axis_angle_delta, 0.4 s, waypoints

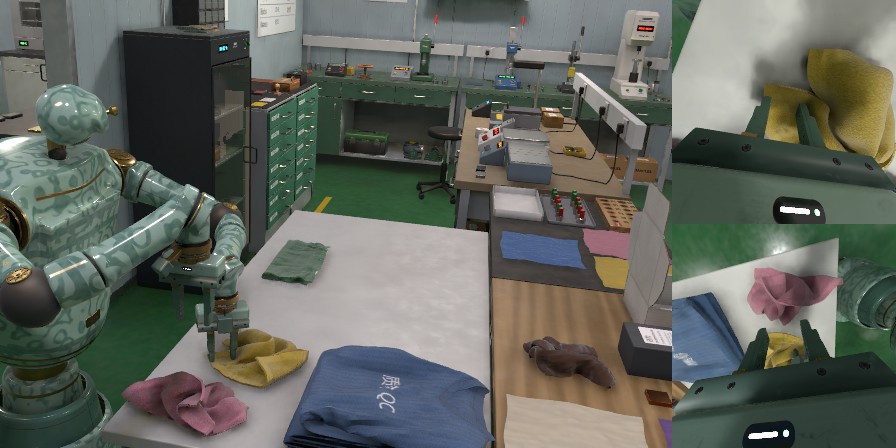R 511 -219 1012, 0 1 -100, -100 -2 0, 45. L 489 -26 816, -1 -1 -100, 86 50 -1, 36. Base. Camera 974 -1239 1599, -18 92 -34, 98 21 5

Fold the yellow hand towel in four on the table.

right position: 0.0 0.0 0.0; rotation: -0.76 -0.53 -0.39 0.2
left position: 0.0 0.0 -0.2; rotation: 0.97 -0.03 -0.24 0.1; gripper: 3.3
base: 0.0 0.1 0.0
